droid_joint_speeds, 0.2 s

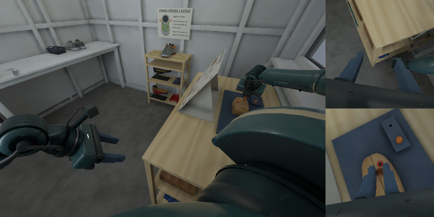R joints 66 108 -85 84 -116 54 71, 261 -789 843, 12 -58 -80, -98 -20 -1, 15. L joints 73 25 -75 114 -94 63 -14, 356 -83 889, -6 -64 -77, -99 14 -3, 60. Torso joints 291. Base. Head -39 39. Camera 96 -54 1230, 60 -49 -63, -63 -78 0

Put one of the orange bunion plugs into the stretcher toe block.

[-0.02, -0.15, -0.01, -0.32, 0.10, -0.10, -0.18, 1.00, 0.00, 0.01, 0.00, 0.01, 0.00, 0.00, 0.00, 0.46, 0.000, 0.000, 0.000, 0.00, 0.00, 0.00]
